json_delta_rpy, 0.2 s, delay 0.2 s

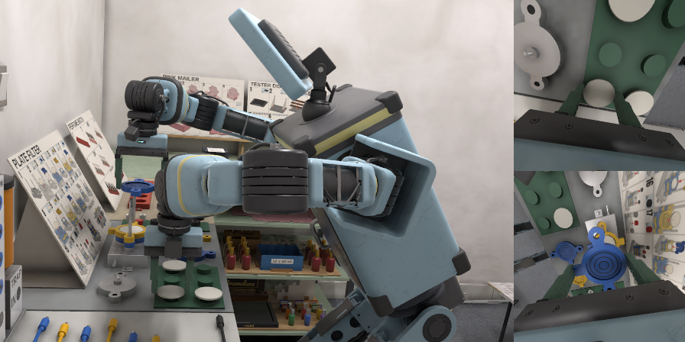R 539 -17 181, 0 0 -100, 100 0 0, 90. L 457 213 30, 0 0 -100, -100 0 0, 55. Base. Camera 467 1206 484, -16 -97 -20, -99 14 9

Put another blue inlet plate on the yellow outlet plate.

{"right": {"position": {"x": 0.4, "y": -0.8, "z": -5.0}, "grip": 0.73}, "left": {"grip": 0.46}}
